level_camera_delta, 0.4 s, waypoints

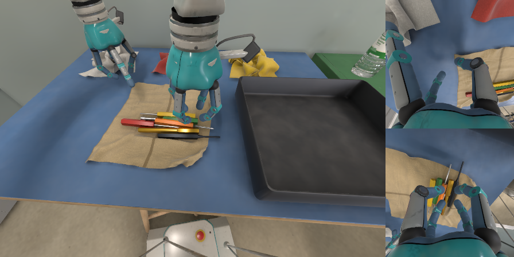R 2 208 207, 0 100 -1, -55 -1 -84, 29, tips 0 -22 123, 21 0 123, 0 21 123, -21 0 123. L -201 230 388, 9 100 1, 83 -8 55, 28, tips 0 21 123, 96 0 109, 0 -21 123, -96 0 109. Base. Head -9 52. Camera 277, 0 79 62, 100 0 0

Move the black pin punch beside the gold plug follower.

R520515492501515500492t500504499i495500498m500495498r505500498 L500500500500500500499t500500500i499500500m500500500r500500500 B500500500
